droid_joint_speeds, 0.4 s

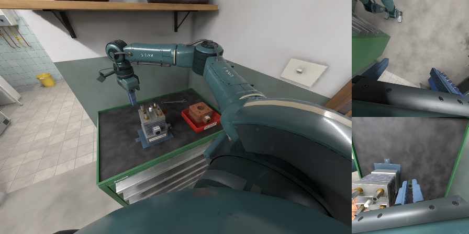R joints 102 40 -98 78 -81 91 -49, 547 -247 151, 1 0 -100, 100 -6 1, 12. L joints 1 116 14 106 119 -96 21, 351 416 274, 0 0 -100, 0 100 0, 110. Torso joints 485. Base. Head -46 42. Camera 88 -60 460, 52 -53 -67, -72 -70 0

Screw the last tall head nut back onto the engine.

[0.19, 0.46, 0.21, 0.58, 0.08, 0.33, -1.74, 1.00, 0.00, 0.00, 0.00, 0.00, 0.00, 0.00, 0.00, 0.00, 0.001, 0.000, 0.000, 0.000, 0.00, 0.00]
